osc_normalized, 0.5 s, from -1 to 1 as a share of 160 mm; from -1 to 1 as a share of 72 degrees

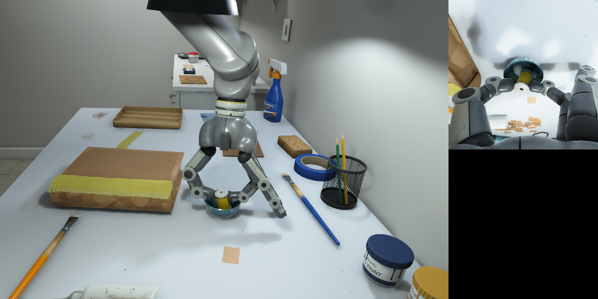R 417 -517 793, -18 -10 -98, 50 -86 0, 22, tips 0 -28 156, 30 112 168, 0 18 156, -30 116 164. Camera -21 -828 1157, 74 53 -42, 61 -79 6

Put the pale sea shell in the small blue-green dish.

[-0.001, -0.002, 0.181, 0.000, 0.000, 0.000, 0.47, 0.000, -0.026, 0.010, 0.000, 0.049, -0.038, 0.000, 0.045, 0.016, 0.000, 0.035, -0.027]
